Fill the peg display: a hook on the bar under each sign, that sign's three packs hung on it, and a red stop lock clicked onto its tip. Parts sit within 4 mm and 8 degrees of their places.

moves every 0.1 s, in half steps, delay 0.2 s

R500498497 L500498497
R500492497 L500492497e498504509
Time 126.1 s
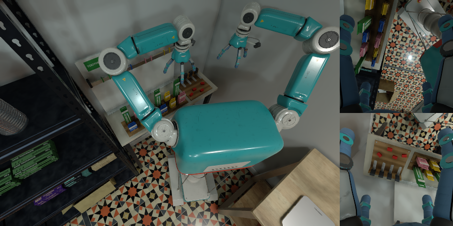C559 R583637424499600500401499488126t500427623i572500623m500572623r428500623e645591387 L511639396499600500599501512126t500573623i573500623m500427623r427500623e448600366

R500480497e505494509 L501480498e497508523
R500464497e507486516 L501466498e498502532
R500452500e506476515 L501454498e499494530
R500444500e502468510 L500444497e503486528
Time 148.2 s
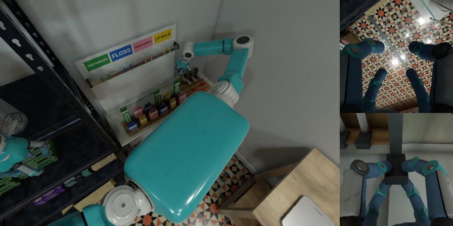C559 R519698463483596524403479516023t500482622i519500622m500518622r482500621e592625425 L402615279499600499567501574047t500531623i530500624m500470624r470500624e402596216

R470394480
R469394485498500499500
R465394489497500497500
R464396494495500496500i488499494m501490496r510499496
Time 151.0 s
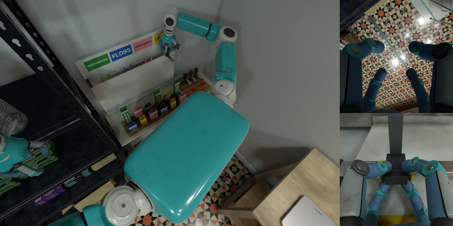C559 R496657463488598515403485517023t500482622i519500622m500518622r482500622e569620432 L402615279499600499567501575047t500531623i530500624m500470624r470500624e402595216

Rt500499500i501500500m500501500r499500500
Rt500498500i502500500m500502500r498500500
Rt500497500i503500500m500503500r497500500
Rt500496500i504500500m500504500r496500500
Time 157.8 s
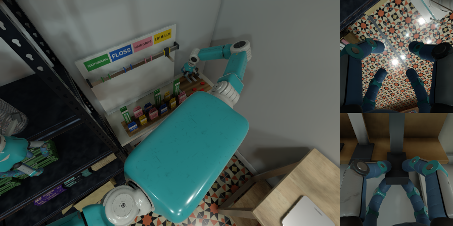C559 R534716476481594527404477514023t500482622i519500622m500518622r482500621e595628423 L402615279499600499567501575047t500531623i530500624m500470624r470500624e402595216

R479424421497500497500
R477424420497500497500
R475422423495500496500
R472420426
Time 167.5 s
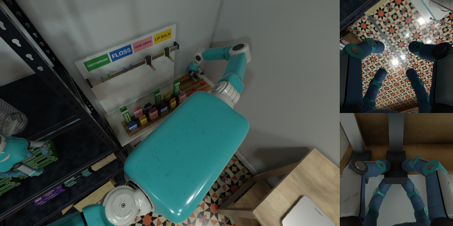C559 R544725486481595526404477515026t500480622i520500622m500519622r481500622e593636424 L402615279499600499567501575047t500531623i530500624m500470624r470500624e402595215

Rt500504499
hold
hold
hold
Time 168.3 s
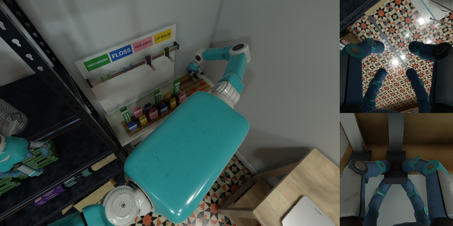C559 R544725486482595526404477515026t500480622i520500622m500519622r481500622e593637425 L402615279499600499567501575047t500531623i530500624m500470624r470500624e402595215

R503454497t500507497i488499495m500491496r510499495
R504442485502500501500m501490496r511499495
R501438470503500503500i487499494r510499495
R489432450505500504500t500504498i493499497m501495498r505499498
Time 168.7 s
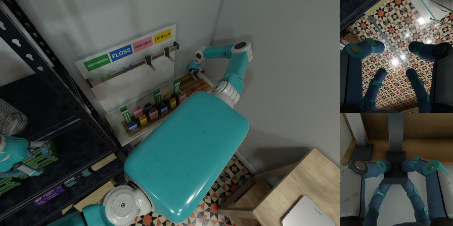C559 R545719486481595527404477515025t500481622i519500622m500519621r482500622e594634424 L402615279499600499567501575047t500531623i530500624m500470624r470500624e402595215

R476428434505500504500i493499497r505499498
R467424427507500503500i493499497r505499498
R462426423507500503500i493499497m501495498r505499498
R459428423505500504500
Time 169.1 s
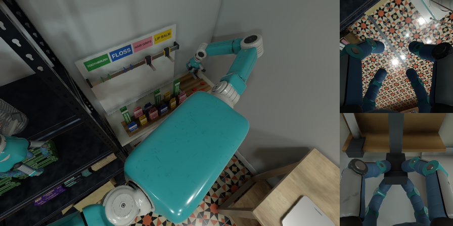C559 R541705474479593530404474514025t500481622i519500622m500519621r482500621e600621419 L402615279499600499567501575047t500531623i530500624m500470624r470500624e402595215

R456430423503500503500
R452434423503500503500i492499497m501495498r506499498
R448438422i493499497m501496498r505499498
R444440423498500499500i492499496m501496498r505499498
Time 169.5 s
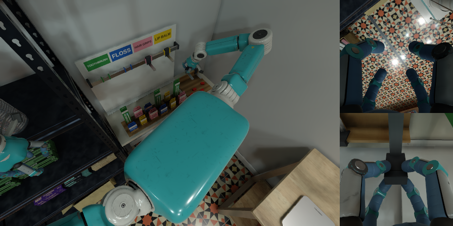C559 R530688456477591534405471512025t500481622i519500622m500519621r482500621e604610414 L402615279499600499567501575047t500531623i530500624m500470624r470500624e402595215

R440444425i492499496m501495498r505499498
R433446430495500496500i492499497m501495499r505499498
R426448435492498494500i493499497m501495499r505499498e438536550
R419450442489498494500i493499497m501495498r505499498e413538556
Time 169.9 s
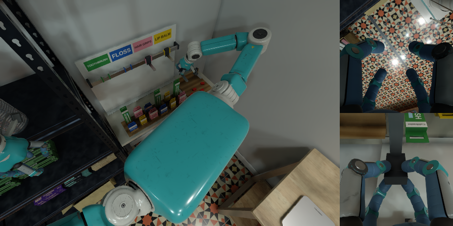C559 R516676439478592533405472513025t500481622i519500622m500519621r482500621e599614419 L402615279499600499567501575047t500531623i530500624m500470624r470500624e402595215

R414450448491500492500i492499497m501495498r505499498
R411450454489500491500i492498497m501495498r505498498
R408452461489500491500i492498497m501495498r505498498
R404452469489500491500i492498496m501496498r505498498
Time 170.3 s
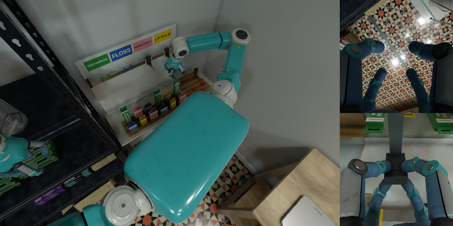C559 R497666427483595525403479515025t500481622i519500622m500519622r482500621e577621430 L402615279499600499567501575047t500531623i530500624m500470624r470500624e402595216

R402454472488500493500i492498496m501496498r505498498
R400456478489500494500i492498496m501495498r505498498
R397458484494500495500i492498496m501495498r505498498e386466485
R395460492495500496500i492498497m501495499r505498498e394458476
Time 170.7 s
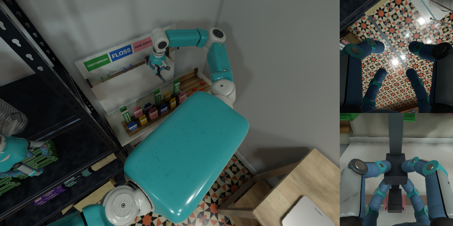C559 R476656421489598516402486517025t500481622i519500622m500519621r482500621e549622433 L402615279499600499567501575047t500531623i530500624m500470624r470500624e402595216

R396462498t500505498i492498496m501495498r506498498
R398470505502500501500t500506498i490498496m501493498r507498498
R403474512505500504500t500507497i489498495m501491497r509498497
R424480511506500505500i488498495m501491496r510498496
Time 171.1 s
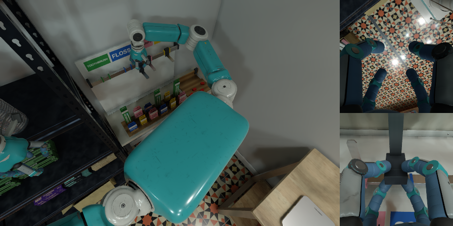C559 R453649420491599514402488517025t500481622i519500622m500519622r482500622e526615426 L402615279499600499567501575047t500531623i530500624m500470624r470500624e402595216

R451486509506500505500i488498495m501491496r509498496
R479492506t500505497i490498495m501494497r507498497
Rt500504498i492498496m501496498r504498498
R500498500i492498496m501496498r504498498
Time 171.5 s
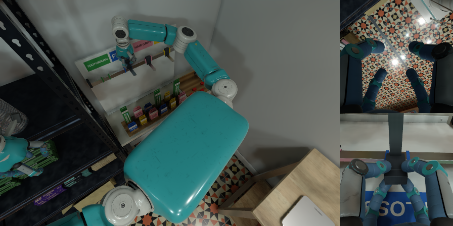C559 R441646423489598517402486516024t500481622i518500622m500518622r482500622e516614421 L402615279499600499567501575047t500531623i530500624m500470624r470500624e402595216

Ri492498496m501496498r505498498
Ri492498496m501496498r505498498
Ri492498497m501496499r505498498
Ri492498497m501496499r505498498
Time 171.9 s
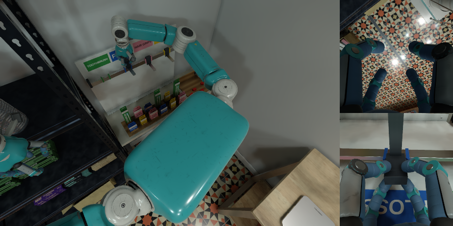C559 R441646423488598517402485516025t500481621i518500622m500519621r482500622e516614421 L402615279499600499567501575047t500531623i530500624m500470624r470500624e402595216

R504496498i492498497m501496499r505498498
Ri492498496m501495498r505498498
Ri492498496m501495498r505498498
Ri492498496m501495498r505498498
Ri492498496m501496498r505498498
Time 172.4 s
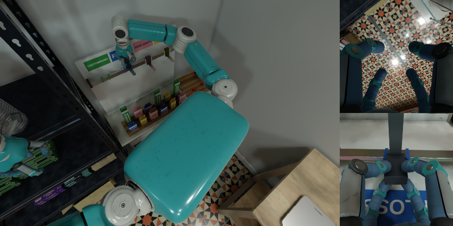C559 R441646423488598517402485516025t500481621i518500622m500519622r482500622e516614421 L402615279499600499567501575047t500531623i530500624m500470624r470500624e402595216

Ri492498496m501496498r505498498
R500504500i492498497m501496499r505498498
R496516505500498503500i492498497m501496499r505498498
R494526508499498504500i492498497m501496499r505498498
R495526506i492498496m501496498r505498498
R497524503499498502500i492498496m501496498r505498498
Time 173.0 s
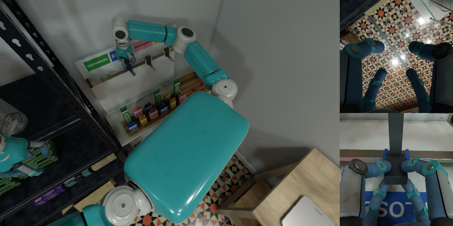C559 R440648423487598517402484516025t500481621i519500622m500519622r482500622e516615421 L402615279499600499567501575047t500531623i530500624m500470624r470500624e402595216

R500522500i492498496m501496498r505498498
R501520498i492498497m501496499r505498498
R501520498t500505498i492498496m501495498r506498498
R501516498t500506498i490498496m501493498r507498497
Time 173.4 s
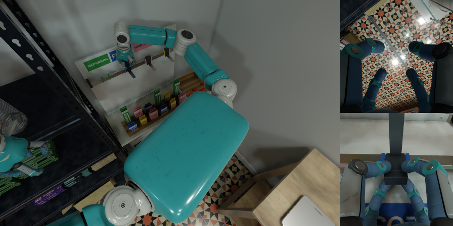C559 R439655425486598516403483515025t500481621i518500622m500519621r482500622e517619422 L402615279499600499567501575047t500531623i530500624m500470624r470500624e402595216

Rt500505498i492498496m501494498r506498498
Rt500504498i492498496m501495498r505498498
Rt500505498i491498496m501494498r507498498
Rt500506497i490498495m501492497r508498496
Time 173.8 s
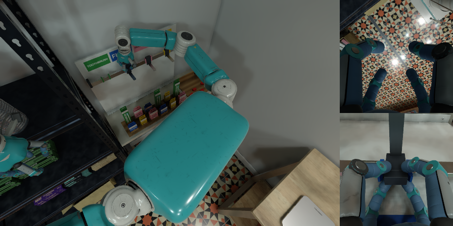C559 R439658425486598516403483515025t500481621i518500622m500519622r482500622e517620423 L402615279499600499567501575047t500531623i530500624m500470624r470500624e402595216

Rt500503499i495499498m501496499r504499499
R504496498t500500501i500500501m500501500r499500500
Rt500498500i502500500m500502500r498500500
Rt500497500i503500500m500503500r497500500
Rt500496500i504500500m500503500r496500500
Rt500496500i504500500m500503500
R501496498t500498500
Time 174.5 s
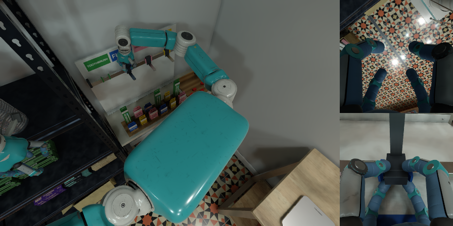C559 R440658425486598516403483515030t500479622i520500622m500522622r479500622e517620423 L402615279499600499567501575047t500531623i530500624m500470624r470500624e402595216

Ri502500500r498500500
Rt500498500i503500500m500502500r497500500
R500496500t500497501i503500501m500502501r497500501
Ri503500501m500503501r497500501
Rt500498501
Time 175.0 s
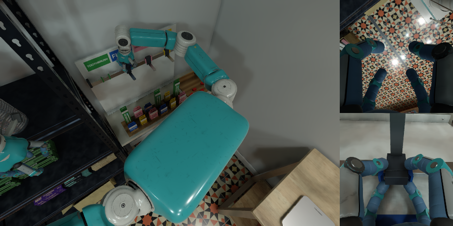C559 R440657425486598516403483515036t500476622i524500622m500525622r476500622e517620423 L402615279499600499567501575047t500531623i530500624m500470624r470500624e402595216

hold
Ri501500500
R501494498t500496500i504500500m500504500r496500500
R504478495
R508462491m500503500
R519460490t500499500
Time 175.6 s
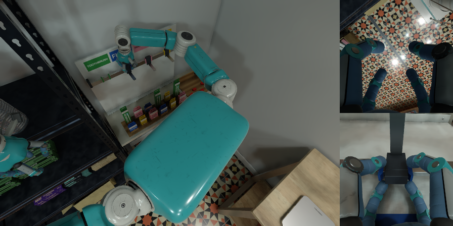C559 R440657425486598516403483515045t500471623i529500623m500529623r471500623e517619422 L402615279499600499567501575047t500531623i530500624m500470624r470500624e402595216

R534468489503500500500
R565484493e557490525
R589496498502500501500e580496534
R606508503502502501500e599508537
